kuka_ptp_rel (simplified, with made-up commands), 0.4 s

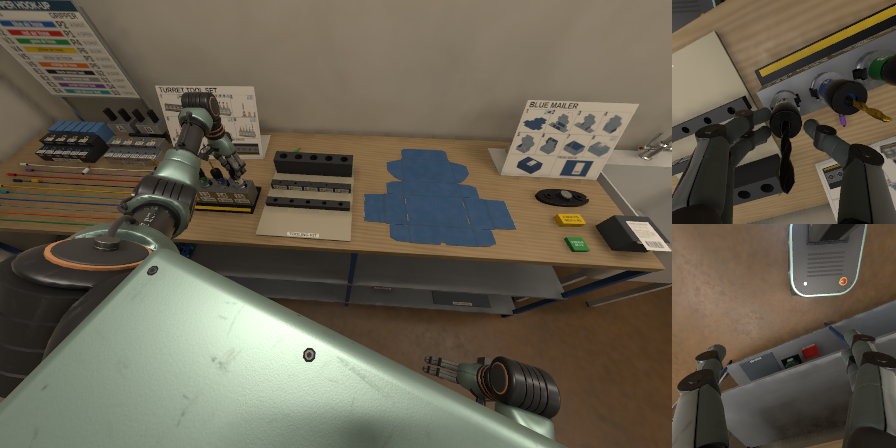R joints -36 10 135 8 -98 -83, 227 -258 47, 1 0 -100, 1 100 0, 126, tips 0 -75 146, 12 74 147, -12 74 147. L joints 38 45 54 34 -99 -121, 514 613 168, 0 0 -100, 10 99 0, 35, tips 0 31 145, 12 -22 146, -12 -22 147. Torso joints 869. Base. Head 24 57. Camera 117 30 737, 50 23 -84, 41 -91 0

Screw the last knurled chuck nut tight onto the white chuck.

R: PTP_REL {A1 0.03, A2 0.07, A3 -0.04, A4 0.07, A5 0.00, A6 0.04}
L: PTP_REL {A1 0.18, A2 0.07, A3 -0.35, A4 0.05, A5 -0.02, A6 44.30}
L: GRIP(31.9)
L: SET_thumb({thumb_x 0.0, thumb_y -1.5, thumb_z 0.4})
